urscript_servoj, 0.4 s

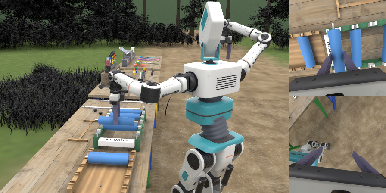R joints 9 130 18 97 -45 108 -162, 309 -402 427, 0 0 -100, 0 -100 0, 128. L joints 84 116 -78 117 95 -94 52, 230 542 159, 0 0 -100, 78 -63 0, 45. Torso joints 373. Base. Camera -974 1178 721, 79 -54 -29, -56 -83 1
servoj([0.1546, 2.2624, 0.3216, 1.6920, -0.7863, 1.8838, -2.8291]) # right
rq_move(0) # right
servoj([1.4624, 2.0311, -1.3656, 2.0443, 1.6618, -1.6477, 0.9138]) # left
rq_move(165) # left
set_torso([0.373])
set_base([0.000, 0.000, 0.0000])

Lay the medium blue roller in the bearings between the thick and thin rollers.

servoj([0.1560, 2.2599, 0.3199, 1.6940, -0.7875, 1.8829, -2.8286]) # right
servoj([1.4216, 1.7601, -1.3068, 2.0566, 1.6525, -1.6595, 1.1952]) # left
rq_move(185) # left
set_base([0.000, 0.000, 0.0004])
